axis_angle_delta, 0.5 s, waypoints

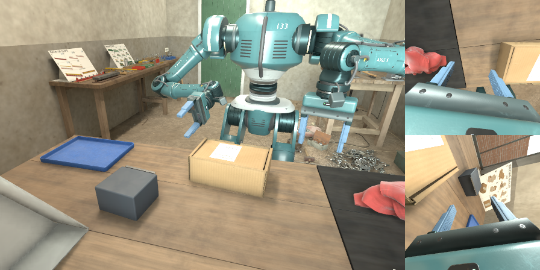R 442 -194 148, 91 -20 -37, 36 -9 93, 80. L 505 213 180, 1 0 -100, -23 -97 0, 80. Base. Camera 1124 121 442, -86 -32 -40, -35 94 1

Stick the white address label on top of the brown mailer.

right position: -0.6 -3.0 1.3
left position: -1.0 -7.1 -1.1; rotation: -0.04 -0.03 1.00 1.0; gripper: 3.5
base: 0.0 0.0 0.0
